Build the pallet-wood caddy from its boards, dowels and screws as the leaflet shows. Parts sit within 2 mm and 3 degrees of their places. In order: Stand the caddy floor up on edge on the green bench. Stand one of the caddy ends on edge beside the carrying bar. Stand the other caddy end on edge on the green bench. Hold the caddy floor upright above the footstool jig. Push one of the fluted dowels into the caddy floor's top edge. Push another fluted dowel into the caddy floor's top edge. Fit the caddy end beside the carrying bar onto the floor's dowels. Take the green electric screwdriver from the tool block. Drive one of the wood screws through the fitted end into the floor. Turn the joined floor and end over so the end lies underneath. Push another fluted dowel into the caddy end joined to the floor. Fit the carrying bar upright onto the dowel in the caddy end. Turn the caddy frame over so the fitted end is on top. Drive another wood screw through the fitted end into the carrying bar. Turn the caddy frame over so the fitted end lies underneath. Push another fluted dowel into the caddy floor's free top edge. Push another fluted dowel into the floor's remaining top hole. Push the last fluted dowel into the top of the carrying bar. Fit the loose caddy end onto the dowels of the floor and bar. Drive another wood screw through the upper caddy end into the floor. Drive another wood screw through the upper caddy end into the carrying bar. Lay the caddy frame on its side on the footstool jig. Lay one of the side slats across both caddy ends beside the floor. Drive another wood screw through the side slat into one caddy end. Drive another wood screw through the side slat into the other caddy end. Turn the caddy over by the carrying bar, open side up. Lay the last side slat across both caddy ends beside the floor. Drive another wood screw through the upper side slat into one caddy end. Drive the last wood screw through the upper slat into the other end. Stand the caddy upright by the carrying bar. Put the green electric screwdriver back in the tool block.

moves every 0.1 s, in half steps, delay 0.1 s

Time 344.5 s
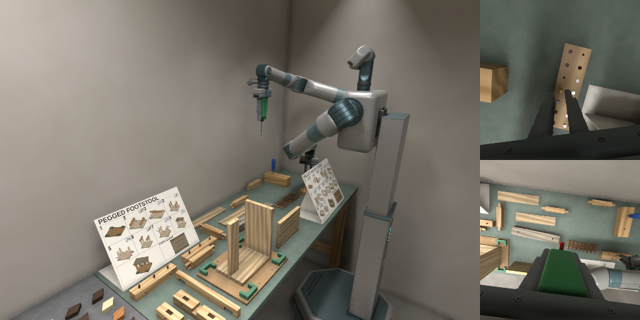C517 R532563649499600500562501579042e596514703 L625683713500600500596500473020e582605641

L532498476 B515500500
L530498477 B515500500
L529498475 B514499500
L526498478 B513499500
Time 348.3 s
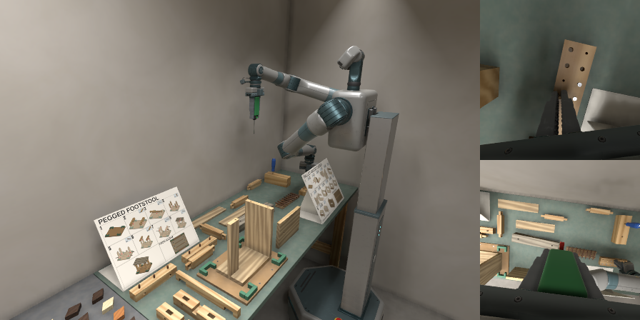C517 R522561657499600500562501579042e586513709 L625692713500600500596500472006e574606648

R493482500e503480490 L498450497
L492440496
L472442493
L449450489500502500500
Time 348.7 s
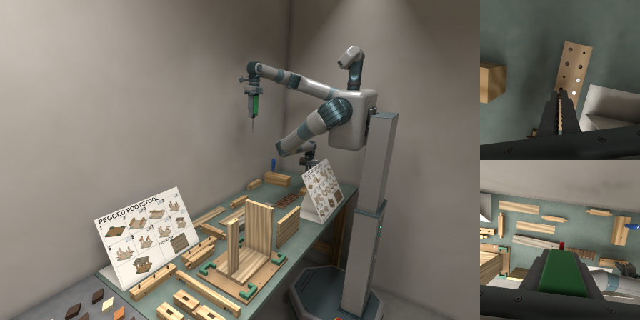C517 R520559657499600500562501579042e587508708 L624684713500600500596500472006e571604649

L422466489
L404480493
L397492500
R503496498 L402498507
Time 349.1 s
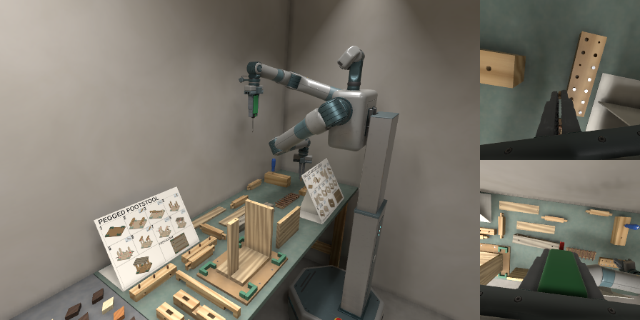C517 R520559657499600500562501579042e587508708 L608678711500600500596500472006e557600645

L422502506500498500500
L447502503
L471500502
Le493490500
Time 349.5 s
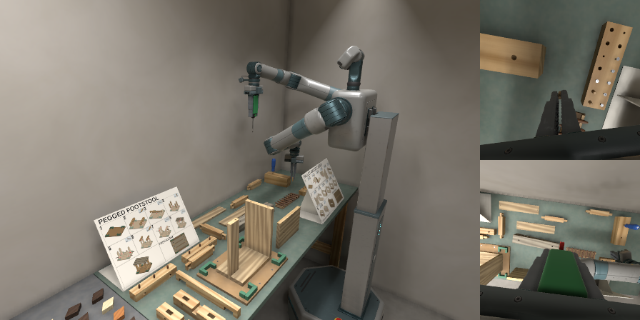C517 R520559657499600500562501579042e587508708 L597679712501600500596500472006e552598641

hold
hold
hold
hold
hold
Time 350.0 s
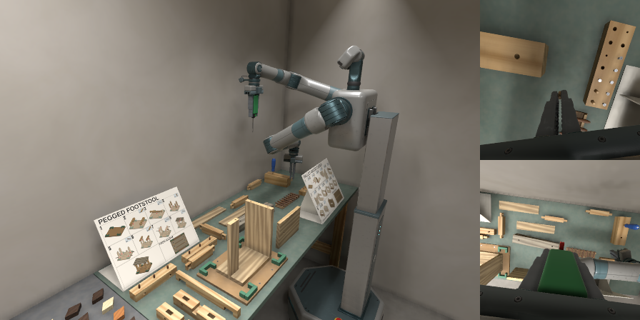C517 R520559657499600500562501579042e587508708 L597679713500600500596500473006e551597642

R502496496
hold
R502496496
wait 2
B495500500
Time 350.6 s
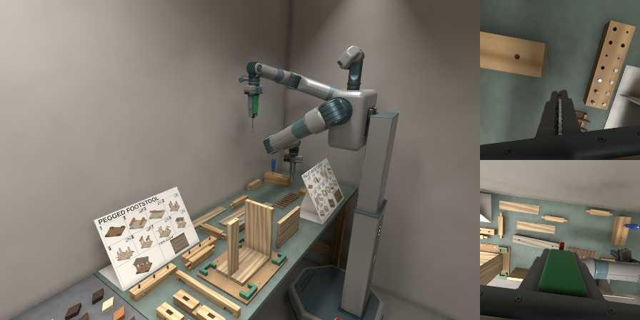C517 R520559657499600500562501579042e587508708 L597679713500600500596500472006e551597642

B483499499
B468498498
L510494493 B460498497
B461499497
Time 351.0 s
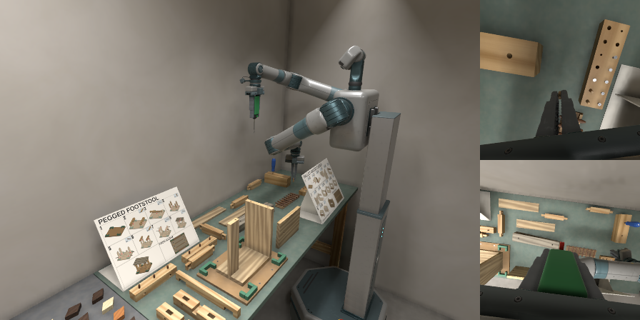C517 R526560653500600499562501578042e597508702 L604680708501600500596499472006e561597636

B472499498
hold
hold
hold
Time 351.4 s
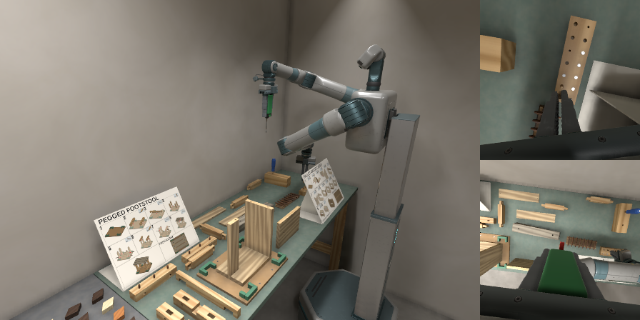C517 R539558646498600501562501578042e603508698 L615678701499600501596501472006e567597632

hold
hold
hold
hold
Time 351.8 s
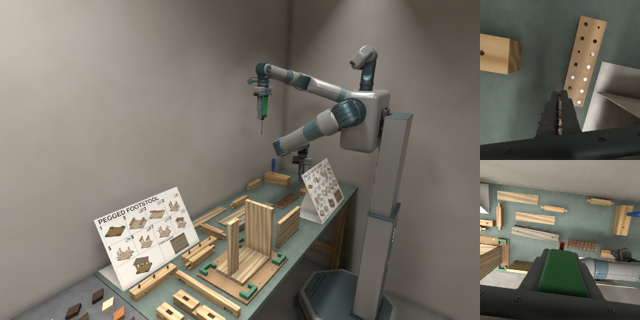C517 R534560649500600499562501578042e602508698 L611680704501600500596499472006e566597633

hold
hold
hold
hold
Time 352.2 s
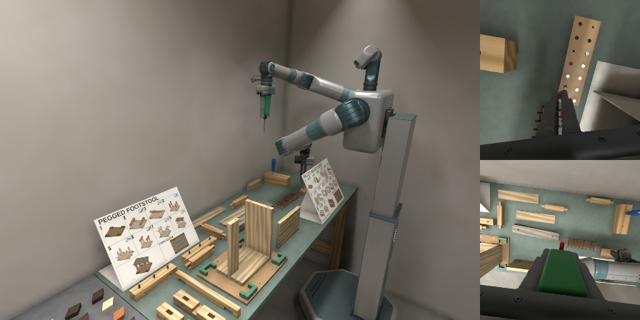C517 R536559648499600500562501578042e603508698 L613679702500600500596500472006e567597632

hold
R506494495 L496490485500498500500
L482486473499494498500
L459476451498490497500
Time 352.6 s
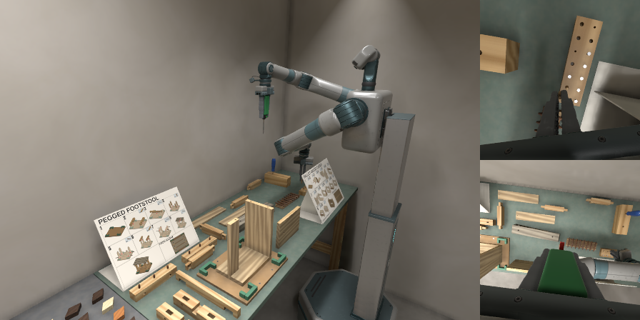C517 R536559648499600500562501578042e603508698 L612678702500600500596500472006e565597631

L443468433498486497500
L431462417495484496500
L429458411495482496500
L428456407495482496500e420480420
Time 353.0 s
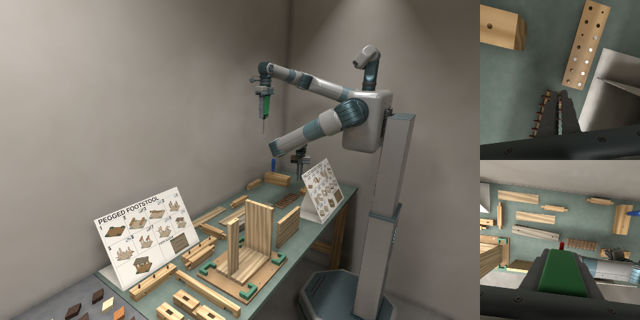C517 R535559648499600500562501578042e603508698 L604674692502600500598498479006e556597623

L431456407495480496500
L432458406493480498500
L435460406493480498500
L435460406494480499500
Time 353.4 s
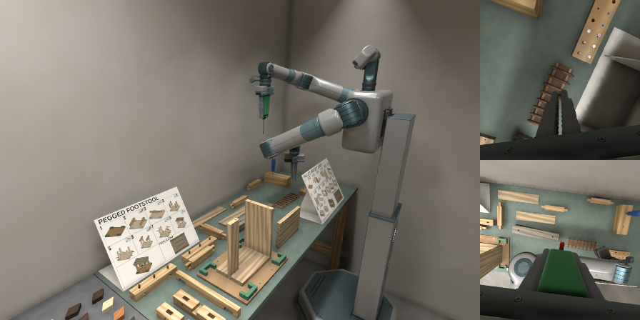C517 R536559648499600500562501578042e603508698 L590666674505600497600495492006e539593603

L435460406497478500500
L438462404497478500500
L440462400496476501500
L441464394496474501500e457468392
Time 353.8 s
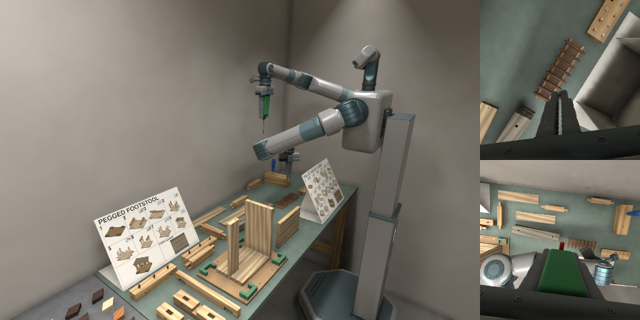C517 R535559648499600500562501578042e603508698 L578659657506600496600495505006e530589585

L441462394497474502500
L441462391498474501500
L444464389498472501500
L446464388498472501500
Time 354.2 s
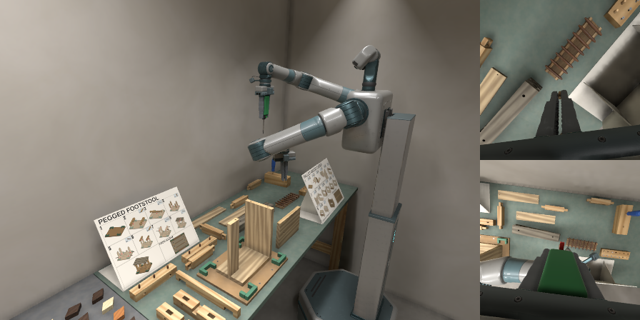C517 R535559648499600500562501578042e603508698 L567653639505600496598495521006e524583563

L448464386498472504500
L450464387498472504500
L452466385498472504500
L453466387500474503500
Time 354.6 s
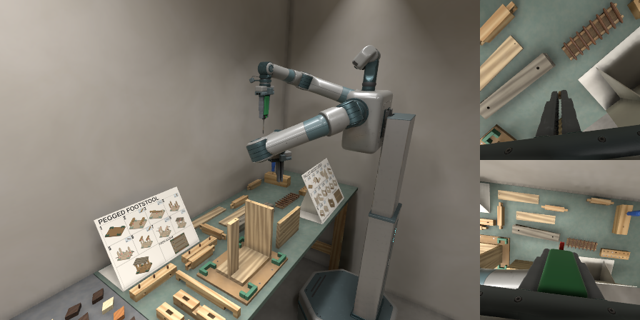C517 R535559648499600500562501578042e603508698 L559648621504600497593497536006e524578545

R506496501 L452466388501474504500
L454464391501476504500e528436370
L454464394501476504500
L455464396500478503500
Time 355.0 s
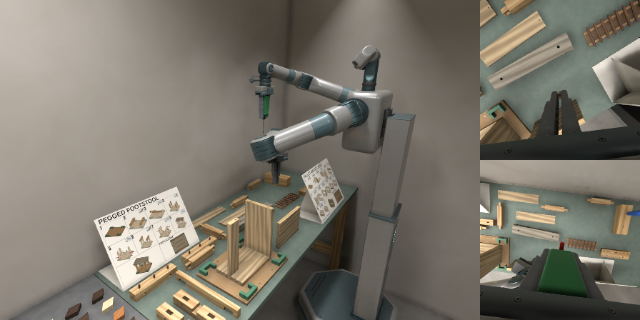C517 R535559648499600500562501578042e603508699 L549641599503600498586499552006e529566516

L453464397500480503500
L453464397500480503500
L452462395501480502500
L449460395501482502500
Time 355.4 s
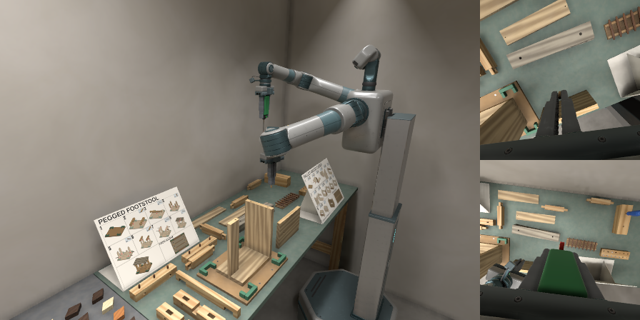C517 R535559648499600500562501578042e603508699 L541636583502600499579499561006e536557500

L449460395500482503500
L449458395500484503500
L446458395500484503500
L444456394500484503500
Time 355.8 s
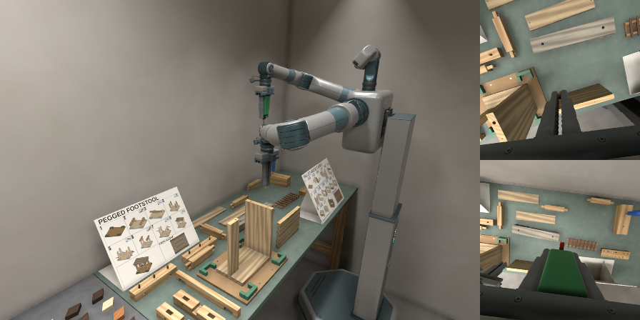C517 R535559648499600500562501578042e603508699 L531629563501600500571500570006e552543480

L444454394500486503500
L444454394500486500500
L445456396500488500500e556470462
L448466406498488501500e544482471
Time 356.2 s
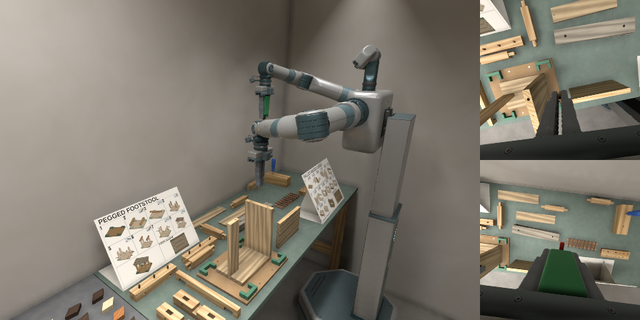C517 R535559648499600500562501578042e603508699 L522622546500600500566500575006e561536473

L457482422498490501500
L474510447
L486534473498496501500
L496540488
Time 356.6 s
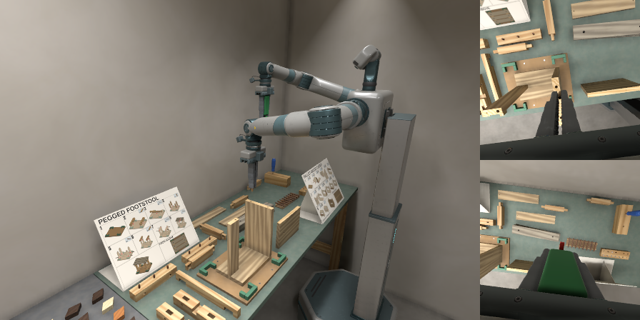C517 R535559648499600500562501578042e603508699 L514619532500600500561500579006e568533469

L500532497
L503518500
hold
hold
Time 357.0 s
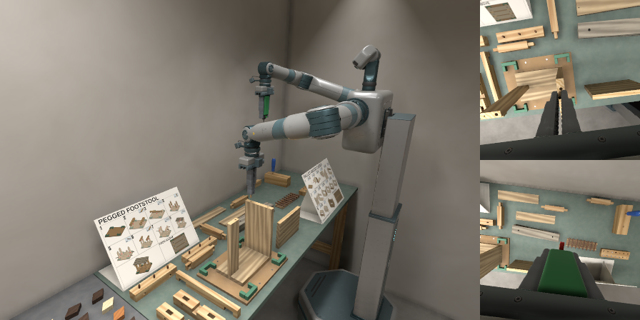C517 R535559648499600500562501578042e603508699 L513626530500600499560501580006e567533469

hold
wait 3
L504496502
hold
hold
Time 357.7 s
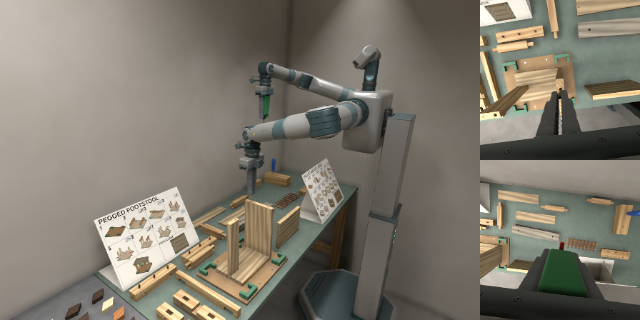C517 R535559648499600500562501578042e603508699 L513626531500600499560501580006e567533469

L504500502
L504504502
L504512505
L502516506
L502518506
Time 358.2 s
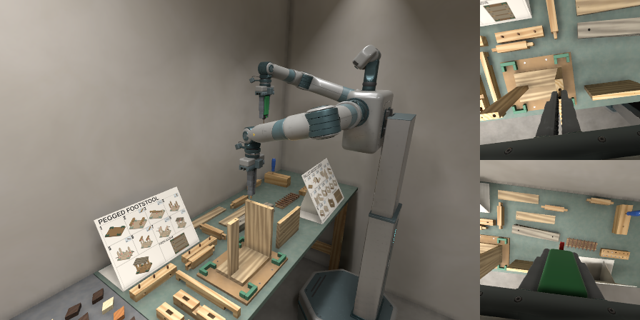C517 R535559648499600500562501578042e603508699 L513627531500600499560501580006e566534470

L502516503
L503516500
L504514499
L504514499
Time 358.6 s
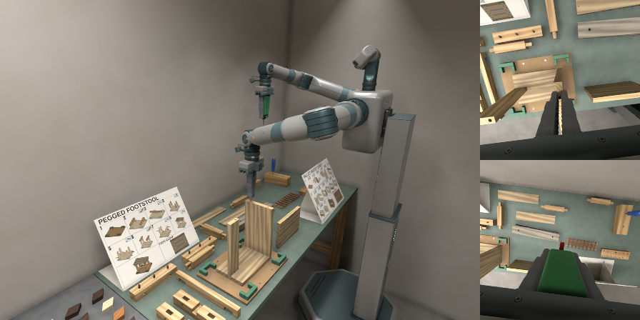C517 R535559648499600500562501578042e603508699 L513630532500600499560501580006e565534470

L504518499
hold
L503520498
hold
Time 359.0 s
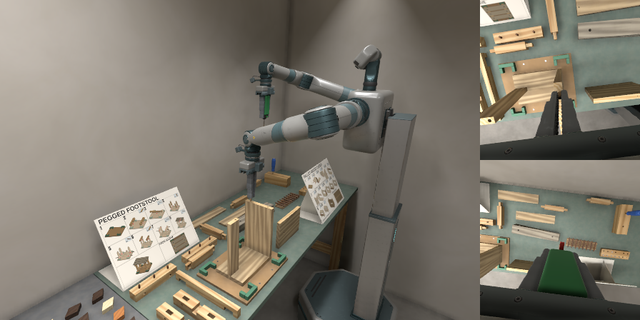C517 R536559648499600500562501578042e603508698 L513630532499600499560501580006e565535470

hold
L504512499500500500500
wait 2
L504510499
L503506500
L502504499
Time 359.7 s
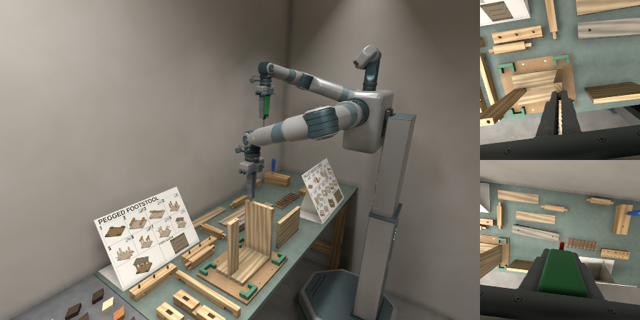C517 R536559648499600500562501578042e603509698 L513631532499600500560500580006e565535470

L502502499
L503502498
L505502496
L506502498
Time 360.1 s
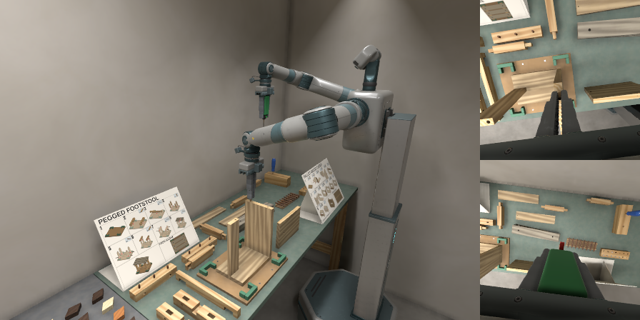C517 R536559648499600500562501578042e603508698 L513631532500600500560500580006e565535470

hold
L506502501
L504502502
L503502500
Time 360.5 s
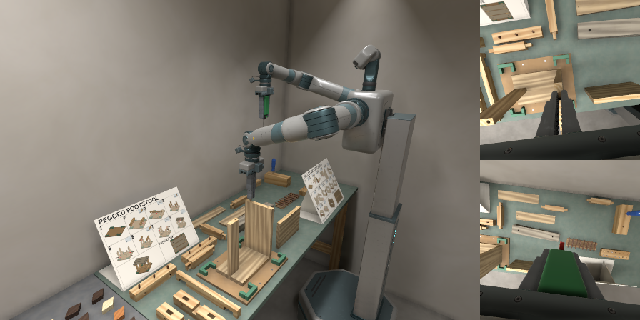C517 R535559648499600500562501578042e603508699 L513631532499600500560500580006e565534470

L503504500
L504506499
L504510499
L504514499
L504518499
